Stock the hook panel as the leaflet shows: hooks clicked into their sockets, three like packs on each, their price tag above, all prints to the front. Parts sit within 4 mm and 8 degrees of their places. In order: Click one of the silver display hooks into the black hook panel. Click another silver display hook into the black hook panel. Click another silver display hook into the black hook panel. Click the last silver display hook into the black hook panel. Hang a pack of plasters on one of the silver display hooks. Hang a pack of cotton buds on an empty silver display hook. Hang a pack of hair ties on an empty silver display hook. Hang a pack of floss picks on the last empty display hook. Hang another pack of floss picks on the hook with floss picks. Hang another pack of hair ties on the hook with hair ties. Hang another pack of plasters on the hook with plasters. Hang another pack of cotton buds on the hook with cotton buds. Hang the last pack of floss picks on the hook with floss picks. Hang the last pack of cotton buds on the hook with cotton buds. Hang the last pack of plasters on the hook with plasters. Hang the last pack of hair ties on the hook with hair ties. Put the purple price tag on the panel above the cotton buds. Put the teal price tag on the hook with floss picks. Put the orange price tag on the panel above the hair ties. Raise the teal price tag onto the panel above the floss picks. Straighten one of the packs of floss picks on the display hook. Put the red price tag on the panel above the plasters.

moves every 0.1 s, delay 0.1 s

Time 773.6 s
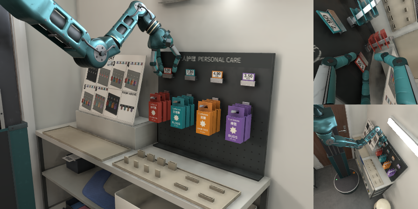C512 R510522513518596521403513522053t500464653i529517652m469518653e450505460

R495497494
R487493486m501500500
R474489471
R463487459
R460490455
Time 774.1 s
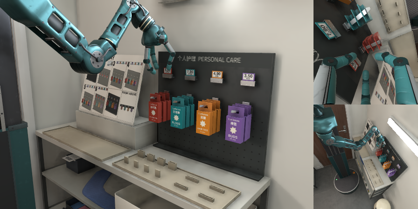C512 R502518505518596521403514522053t500465653i530517652m469518653e448509458

R464493460499500501500
R477496475
R490499489
R498501497
hold
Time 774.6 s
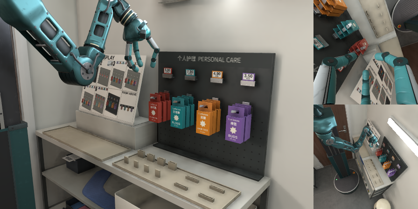C512 R489516490518596521403513522053t500465653i530517652m469518653e442517452

hold
hold
hold
hold
hold
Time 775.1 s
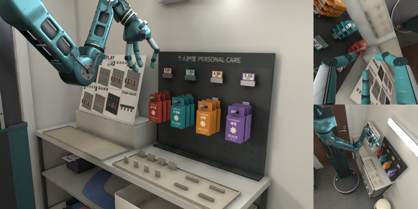C512 R489516490517596520403513522053t500465653i530517652m469518653e442517452

hold
hold
hold
hold
hold
hold
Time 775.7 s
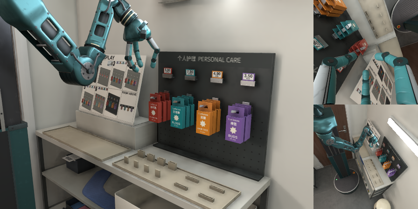C512 R489516490517596520403513522053t500465653i530517652m469518653e442517452

hold
hold
hold
hold
hold
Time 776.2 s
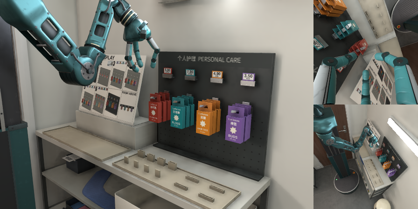C512 R489516490517596520403513522053t500465653i530517652m469518653e442517452

done
